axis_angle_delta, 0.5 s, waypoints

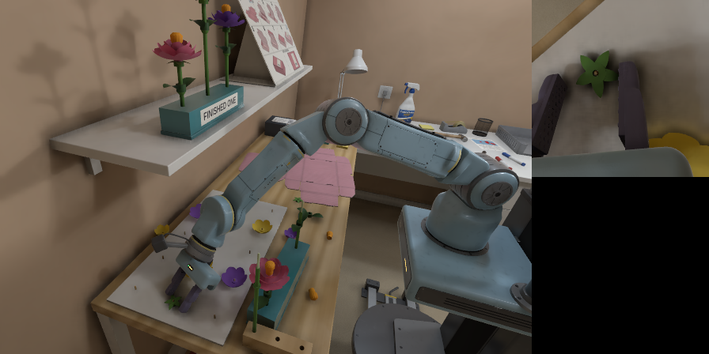R 681 428 15, 31 63 -71, 89 -45 -1, 45. Base. Camera 390 753 535, 25 -83 -50, -95 -32 6

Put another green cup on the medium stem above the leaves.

position: 0.0 0.0 0.1; gripper: 3.2
base: 0.0 0.0 0.0
